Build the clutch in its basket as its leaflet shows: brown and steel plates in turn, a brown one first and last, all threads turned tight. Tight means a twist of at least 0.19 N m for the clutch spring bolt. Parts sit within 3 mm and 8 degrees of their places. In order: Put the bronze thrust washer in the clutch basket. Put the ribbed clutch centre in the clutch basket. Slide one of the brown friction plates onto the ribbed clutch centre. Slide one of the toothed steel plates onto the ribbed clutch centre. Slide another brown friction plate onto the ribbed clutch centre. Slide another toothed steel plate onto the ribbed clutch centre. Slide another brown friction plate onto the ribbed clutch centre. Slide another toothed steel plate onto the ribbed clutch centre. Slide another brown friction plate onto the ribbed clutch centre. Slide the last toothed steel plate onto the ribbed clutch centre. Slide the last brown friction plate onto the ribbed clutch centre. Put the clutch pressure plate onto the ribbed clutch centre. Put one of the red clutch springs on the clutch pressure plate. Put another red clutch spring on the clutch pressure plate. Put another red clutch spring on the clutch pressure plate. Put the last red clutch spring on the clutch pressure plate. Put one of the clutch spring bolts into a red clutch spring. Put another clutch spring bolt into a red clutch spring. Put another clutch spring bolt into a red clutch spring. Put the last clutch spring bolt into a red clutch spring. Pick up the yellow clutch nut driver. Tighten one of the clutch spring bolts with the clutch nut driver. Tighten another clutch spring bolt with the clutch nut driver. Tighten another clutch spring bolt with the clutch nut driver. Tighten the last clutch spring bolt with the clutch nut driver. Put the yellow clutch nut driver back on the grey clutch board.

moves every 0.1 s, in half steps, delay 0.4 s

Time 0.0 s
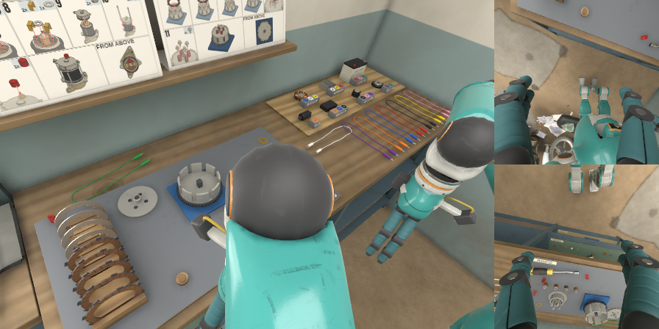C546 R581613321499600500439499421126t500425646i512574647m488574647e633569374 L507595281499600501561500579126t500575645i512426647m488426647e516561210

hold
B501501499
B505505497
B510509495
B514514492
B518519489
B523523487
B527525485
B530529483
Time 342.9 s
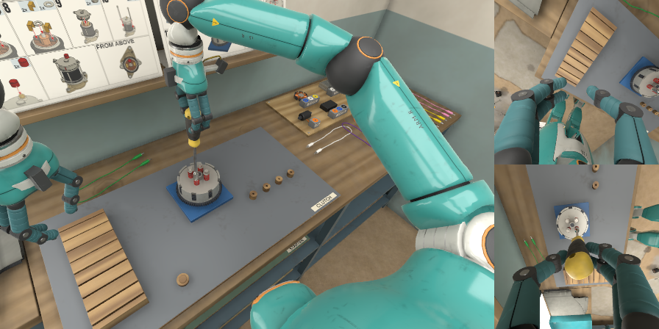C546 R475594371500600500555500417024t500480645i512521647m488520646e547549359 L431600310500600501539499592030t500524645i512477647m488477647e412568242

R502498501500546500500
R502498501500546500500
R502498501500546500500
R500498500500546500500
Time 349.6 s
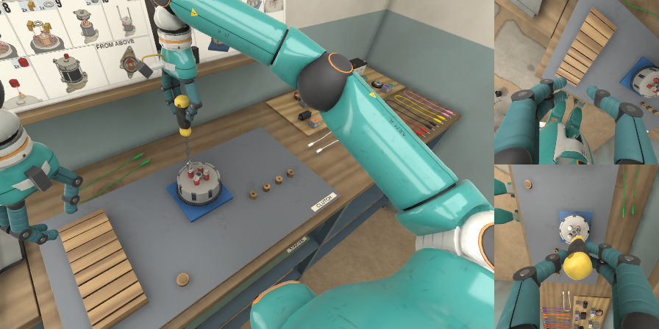C546 R470591377502600498431503573024t500479645i512521646m488519646e536555354 L431600310500600501539499592030t500524645i512477647m488477647e412568242

R500506500500580500500
R500506500500588500500
R500506500500590500500
R500506500500590500500
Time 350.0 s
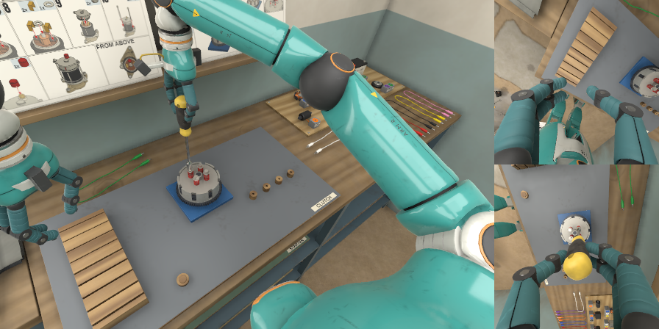C546 R470591377501600498449503586024t500479645i512521646m488519646e536555354 L431600310500600501539499592030t500524645i512477647m488477647e412568242

R500506500500590500500
R500504500500590500500
R499504502500590500500
R499506502500590500500
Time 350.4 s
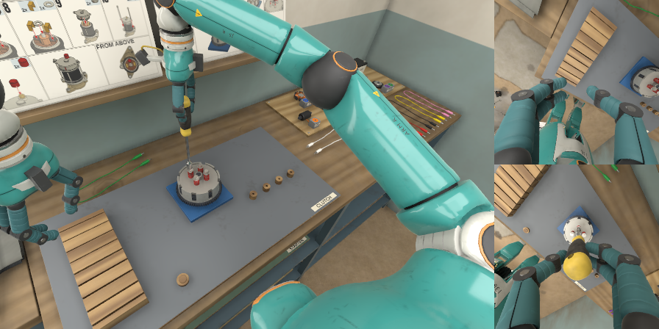C546 R469591376499600498509503600024t500479645i512521646m488519646e538555355 L431600310500600501539499592030t500524645i512477647m488477647e412568242

R498504499500590500500
R498504499500590500500
R497506501500590500500
R499506502500590500500
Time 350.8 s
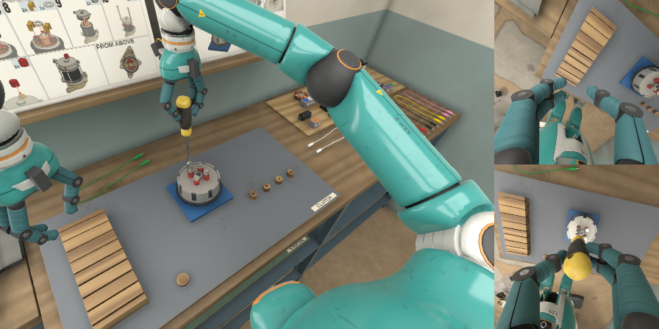C546 R469591377497600499568503573024t500479645i512521646m488519646e539554356 L431600310500600501539499592030t500524645i512477647m488477647e412568242

R500504500500590500500
R500506500500590500500
R499506502500590500500
R499504502500590500500
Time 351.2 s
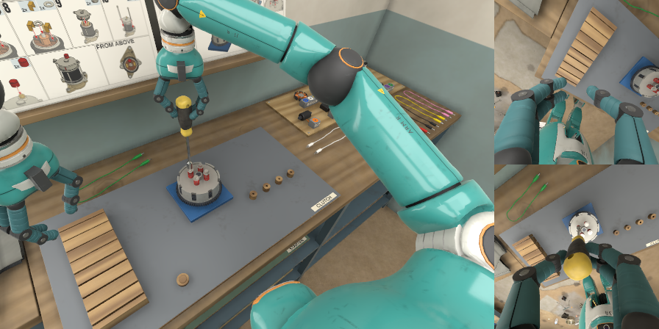C546 R469591377497600500599503516024t500479645i512521646m488519646e540554356 L431600310500600501539499592030t500524645i512477647m488477647e412568242

R498502499500588500500
R500502500500588500500
R499504502500588500500
R499506502500590500500
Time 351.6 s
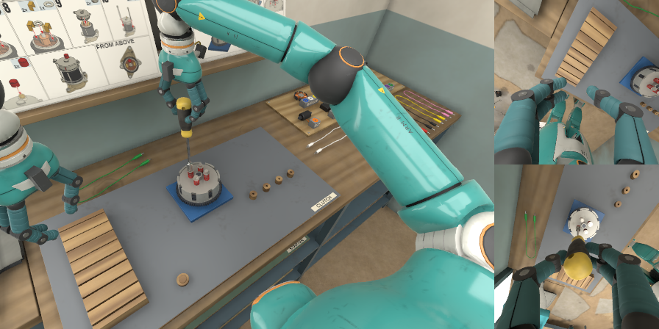C546 R469592377498600502587503451024t500479645i512521646m488519646e540553356 L431600310500600501539499592030t500524645i512477647m488477647e412568242

R499504502500590500500
R500502500502588501500
R502502501503588499500
R502504501500588500500
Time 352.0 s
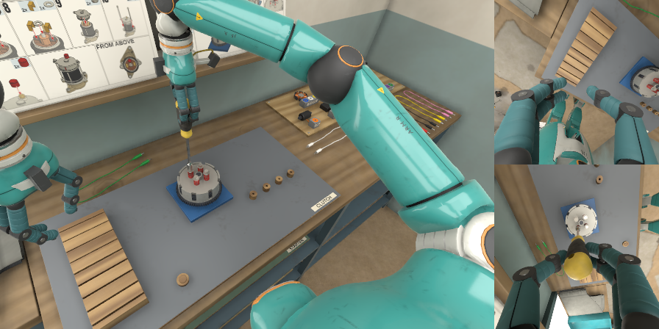C546 R469592377499600503539503408024t500479645i512521646m488519646e539552355 L431600310500600501539499592030t500524645i512477647m488477647e412568242

R500504500500588500500
R499504502500590500500
R500506500500588500500
R502506501500588500500
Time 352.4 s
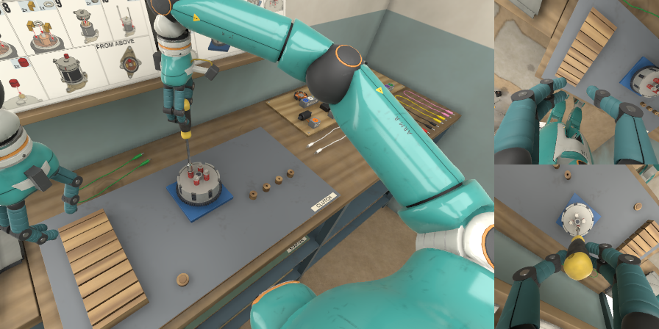C546 R469593377501600503473503404024t500479645i512521646m488519646e538552354 L431600310500600501539499592030t500524645i512477647m488477647e412568242

R502504501500588500500
R502504501501582498500
R500506500501564498500
R500506500500542500500
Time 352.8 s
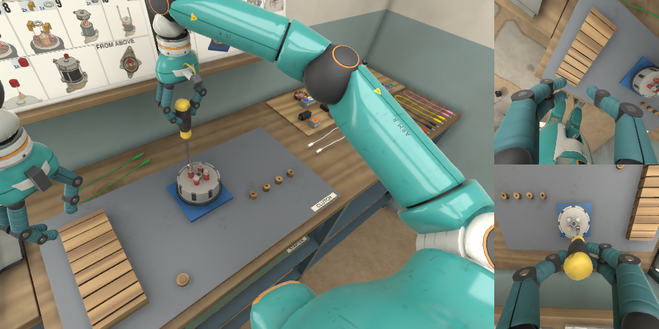C546 R469593377502600501420503441024t500479645i512521646m488519646e537552353 L431600310500600501539499592030t500524645i512477647m488477647e412568242

R500504500500520500500
hold
hold
R500500500500500500500
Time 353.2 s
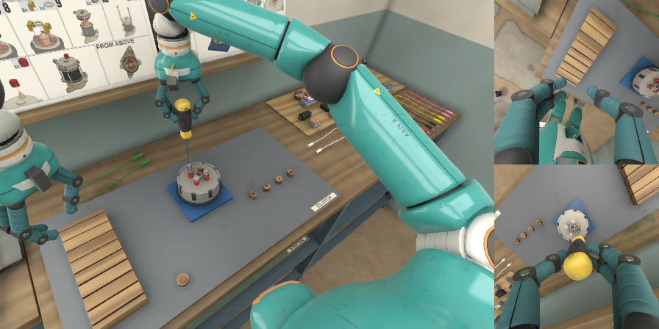C546 R469593377503600500400503495024t500479645i512521646m488519646e537551353 L431600310500600501539499592030t500524645i512477647m488477647e412568242

hold
hold
hold
R500500500
hold
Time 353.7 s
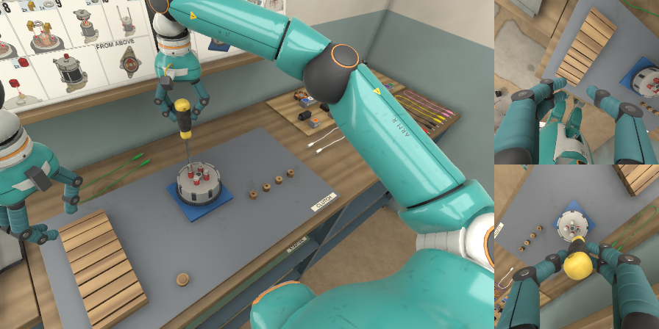C546 R469593377503600500400503504024t500479645i512521646m488519646e537551353 L431600310500600501539499592030t500524645i512477647m488477647e412568242

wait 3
R500504500500494500500t500507498i500494498m500496499
R501506503500484500500t500499500i500499500m500499500
R501506503498464499500t500498500i500501500m500501500
R501506503497440501500t500498500i500503500m500503500
R499506502497412501500t500497500i500504500m500505500
R501502503497392501500t500494500i500507500m500509500
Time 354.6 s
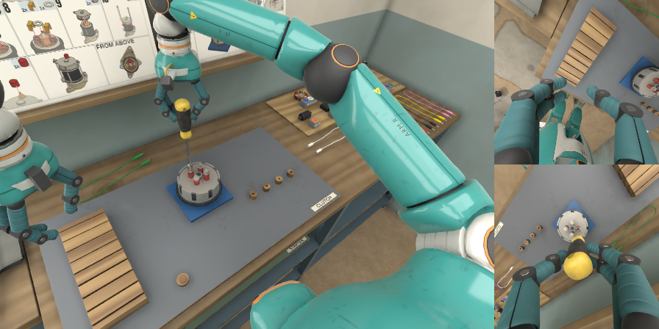C546 R469593377503600500400503502024t500479645i512521646m488519646e537551353 L431600310500600501539499592030t500524645i512477647m488477647e412568242

R500500500497384501500t500494500
R502500501497382501500i500503500
R502500501497380501500i500501500
R499500502497382501500
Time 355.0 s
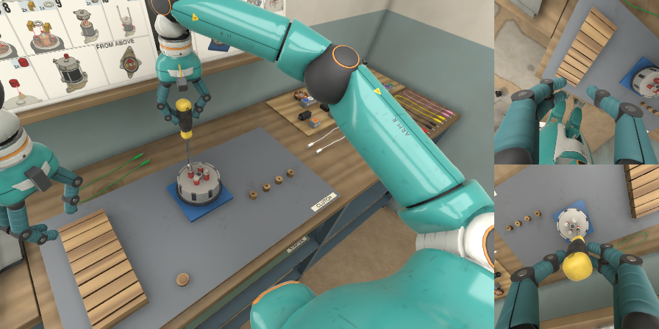C546 R470594377502600500408502460030t500476645i512524646m488522646e538552354 L431600310500600501539499592030t500524645i512477647m488477647e412568242

R500500500497380501500
R500500500499380502500
R500500500499382502500
R501502498500382500500
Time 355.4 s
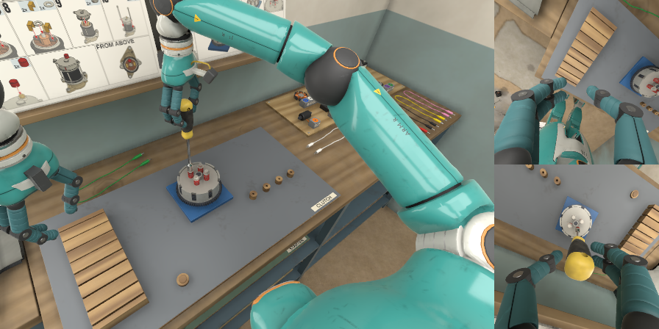C546 R470594378501600500472500404042t500470646i512529646m488529646e538553355 L431600310500600501539499592030t500524645i512477647m488477647e412568242

R501502498500380500500
R498500499498380499500
R498498499498380499500
R499500497500380500500
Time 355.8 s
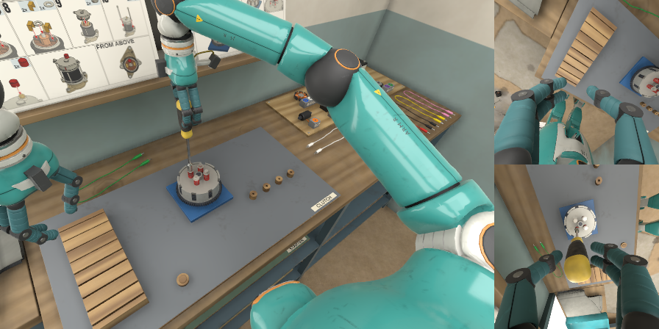C546 R470594378500600500557500418042t500470646i512529646m488529646e539554356 L431600310500600501539499592030t500524645i512477647m488477647e412568242

R501500498499382502500
R501500498497382501500
R503502499498382499500
R501502498500380500500
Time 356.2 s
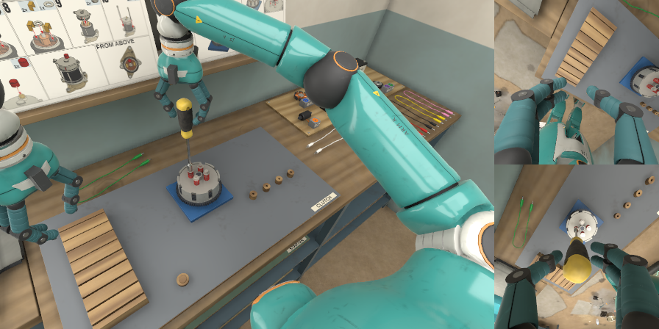C546 R470594377500600500600500493042t500470646i512529646m488529646e538555356 L431600310500600501539499592030t500524645i512477647m488477647e412568242

R501500498500380500500
R503498499500380500500
R502500501498380499500
R502500501498382499500
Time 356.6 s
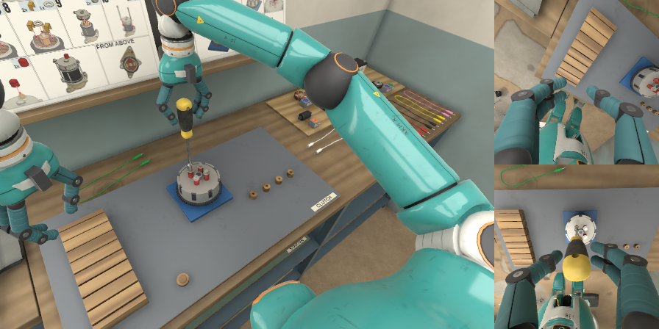C546 R470594377500600500569500572042t500470646i512529646m488529646e539556357 L431600310500600501539499592030t500524645i512477647m488477647e412568242

R502500501498382499500
R502500501500386500500
R500500500500406500500
R500500500500432500500
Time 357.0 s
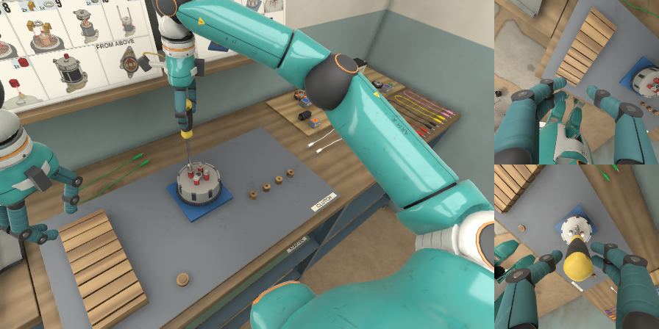C546 R470594377500600500486500599042t500470646i512529646m488529646e539557357 L431600310500600501539499592030t500524645i512477647m488477647e412568242

R500502500498464499500
hold
R500500500500498500500
hold
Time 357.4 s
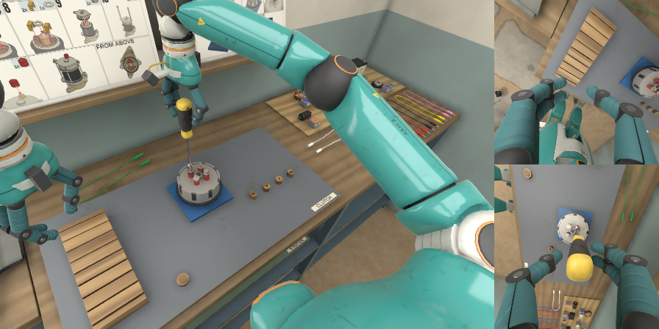C546 R471594377500600500418500558042t500470646i512529646m488529646e539558357 L431600310500600501539499592030t500524645i512477647m488477647e412568242

hold
R498500504500502500500t500504500i500496500m500496500
R498500505t500505500
R498500504502502501500t500505500i500495500m500496500
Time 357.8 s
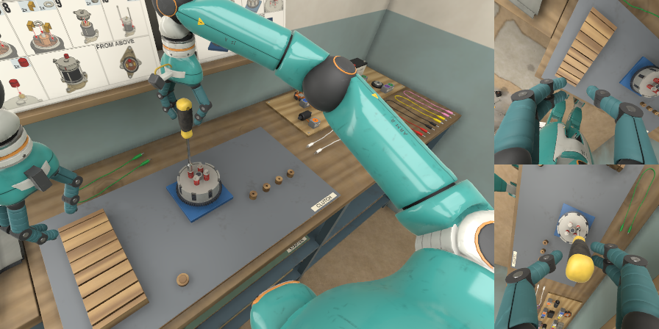C546 R471594377500600500410501544042t500470646i512529646m488529646e539558357 L431600310500600501539499592030t500524645i512477647m488477647e412568242

R500500500502506501500t500505500i500496500m500496500
R500500500500518500500t500505500i500496500m500496500
R500500500500534500500t500505500i500496500m500496500
R498500499500566500500t500502500i500501500m500496500
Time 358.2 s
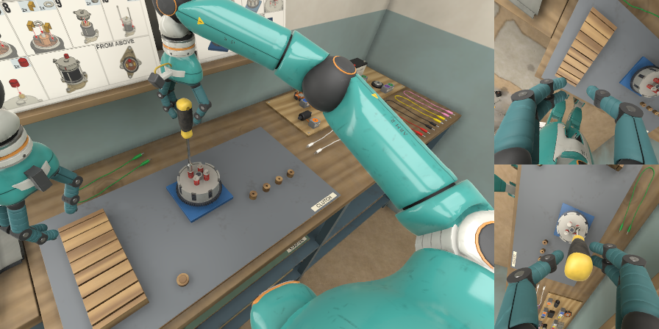C546 R470594378500600500410500545037t500473646i512526646m488527646e539558357 L431600310500600501539499592030t500524645i512477647m488477647e412568242

R498500499500592500500t500499500i500501500m500496500
R499500497500578500500t500499500m500496501
R501500498502552501500t500502499i500499500m500501500
R500500500502540501500t500506498i500496499m500498499
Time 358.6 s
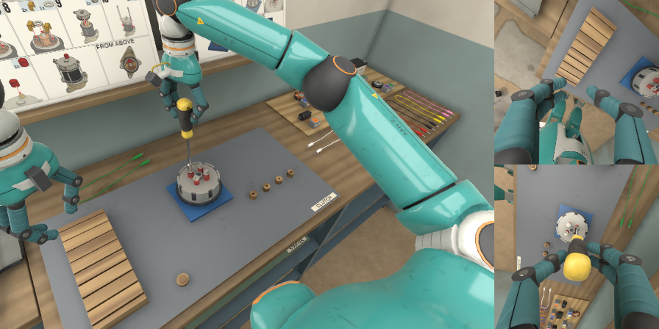C546 R470594378500600500417500556028t500478646i512523647m488522646e539558357 L431600310500600501539499592030t500524645i512477647m488477647e412568242

R500500500500538500500t500510497i500493498m500495498
R498500499500536500500t500511497i500492498m500493498
R498500499500542500500i500492498
R498500499500568500500i500491498
